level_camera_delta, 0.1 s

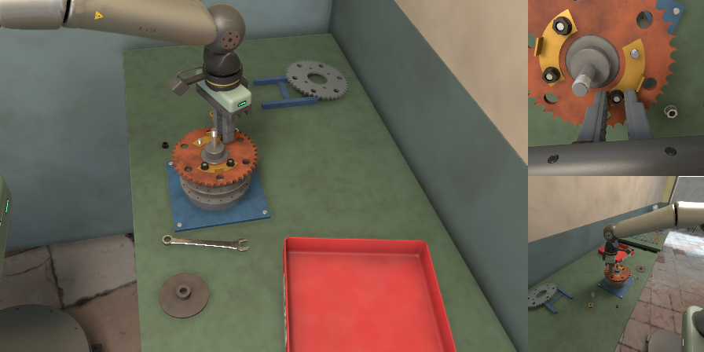R -48 652 730, 0 100 0, -62 0 78, 17. Camera 777, 3 73 69, 100 -4 0

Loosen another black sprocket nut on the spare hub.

R500502500500503500500
